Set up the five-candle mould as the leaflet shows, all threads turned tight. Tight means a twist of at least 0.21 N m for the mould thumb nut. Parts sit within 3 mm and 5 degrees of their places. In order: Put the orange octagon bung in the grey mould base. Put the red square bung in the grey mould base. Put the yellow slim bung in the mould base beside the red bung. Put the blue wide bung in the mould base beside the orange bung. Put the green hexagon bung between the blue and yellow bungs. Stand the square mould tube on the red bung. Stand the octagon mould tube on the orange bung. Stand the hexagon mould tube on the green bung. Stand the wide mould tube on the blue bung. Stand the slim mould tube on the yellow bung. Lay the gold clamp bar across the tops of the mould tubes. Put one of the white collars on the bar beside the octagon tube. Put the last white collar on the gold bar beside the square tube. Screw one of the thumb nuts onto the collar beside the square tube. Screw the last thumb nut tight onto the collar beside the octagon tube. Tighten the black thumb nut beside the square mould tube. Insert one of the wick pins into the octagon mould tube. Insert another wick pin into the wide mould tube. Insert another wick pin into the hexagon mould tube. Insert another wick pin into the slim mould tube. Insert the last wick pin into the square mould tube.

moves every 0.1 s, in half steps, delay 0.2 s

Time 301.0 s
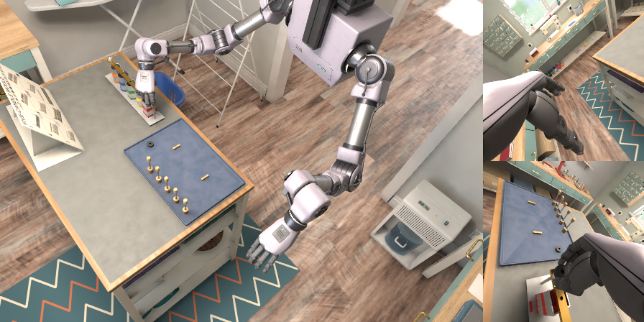C554 R431789529501600501490501401023t515529624i522567625m505566625r488542556l472539551e503747580 L543750351500600500581500559096t515512623i526395624m505394625r484394622l460398603e611744414

R502502498498606502500
R500502498500608502500
R500502498500608500500
R500502500502606500500
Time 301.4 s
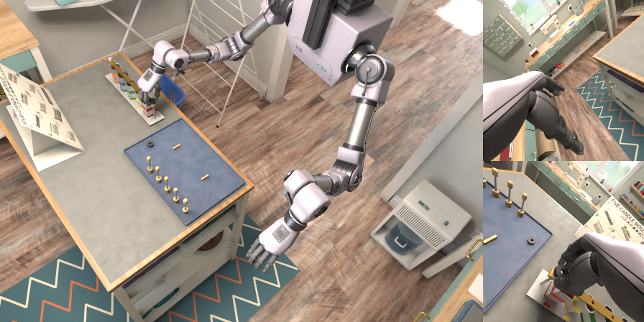C554 R431789529500600500422500437022t514529624i522566625m505566625r488543556l472540551e518757584 L543750351500600500581500559096t515512623i526395624m505394625r484394622l460398603e611744414

R500502500502606500500
R500502498502606500500
R500502498502606500500
R500502498504606500500
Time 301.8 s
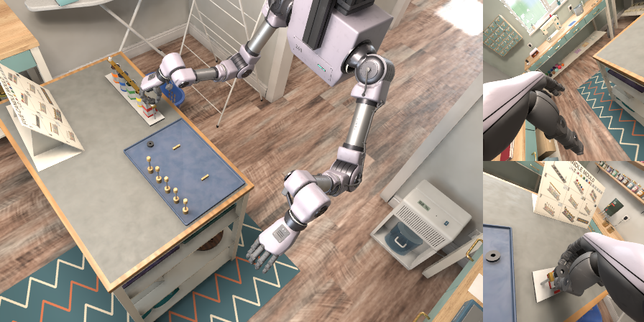C554 R431790528501600499401501512022t514528624i522566625m505565625r488543556l472540551e526763564 L543750351500600500581500559096t515512623i526395624m505394625r484394622l460398603e611744414

R500500498504606500500
R500500500502606500500
R500502500502602500500t501511497i500495499m500494498
R500500500502586498500t500504500i500498500m500498500
